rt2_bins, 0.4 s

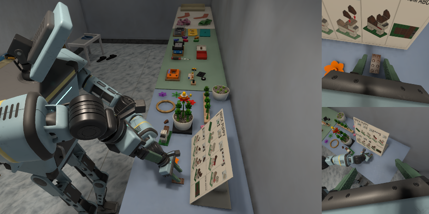R 530 -245 1318, 40 41 -82, 71 -70 0, 110. L 617 -20 828, 59 -3 -81, -8 -100 -2, 47. Base. Camera 645 -604 1753, -14 76 -63, 99 15 -3

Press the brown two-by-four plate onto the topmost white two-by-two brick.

0 128 128 128 128 128 128 0 130 122 118 126 124 139 147 128 128 128
